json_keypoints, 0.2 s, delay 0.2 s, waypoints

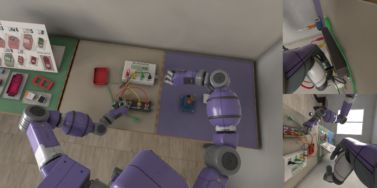R 644 64 285, 46 67 -59, -78 61 8, 10, tips 18 29 106, 17 65 108, 6 43 74, -10 40 66. L 487 256 42, 82 44 -35, -48 88 -2, 0, tips 17 -35 106, 19 -56 108, 6 -45 63, -10 -43 56. Base. Camera 247 15 1068, 29 15 -94, 46 -89 1
{"right": {"points": [589.1, -16.0, 356.0, 656.1, 54.7, 284.3, 632.7, 73.0, 286.7], "thumb": [17.6, 29.3, 106.0], "index": [17.5, 65.1, 107.6], "middle": [6.3, 43.3, 74.1], "ring": [-10.2, 40.3, 65.8]}, "left": {"points": [387.7, 203.0, 84.6, 481.9, 264.7, 41.8, 491.5, 247.0, 42.2], "thumb": [17.5, -35.3, 106.1], "index": [18.6, -55.6, 108.3], "middle": [6.3, -45.4, 62.8], "ring": [-10.4, -43.4, 55.8]}, "base": [0.0, 0.0, 0.000]}

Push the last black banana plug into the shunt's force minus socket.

{"right": {"points": [589.6, -16.2, 356.1, 656.6, 54.4, 284.3, 633.2, 72.8, 286.7], "thumb": [17.7, 28.0, 107.1], "index": [17.4, 65.6, 107.6], "middle": [6.4, 43.3, 73.5], "ring": [-10.3, 41.0, 65.1]}, "left": {"points": [388.8, 204.4, 99.5, 480.7, 270.0, 56.4, 494.5, 244.6, 56.8], "thumb": [17.4, -30.0, 107.3], "index": [17.4, -64.3, 107.7], "middle": [6.3, -44.4, 66.8], "ring": [-10.4, -41.3, 59.8]}, "base": [-0.1, -0.4, 0.000]}
